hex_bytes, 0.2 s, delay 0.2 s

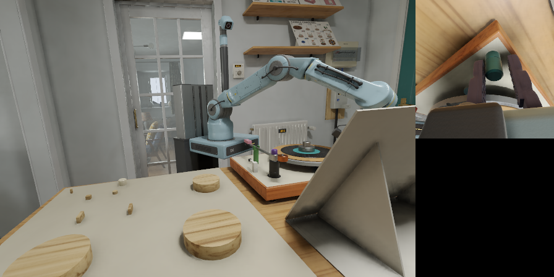R 510 211 592, 0 100 0, -26 0 -97, 28. Base. Camera 287, -1 19 98, 100 5 0

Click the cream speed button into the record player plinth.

7B98106C58027E6803845800800800
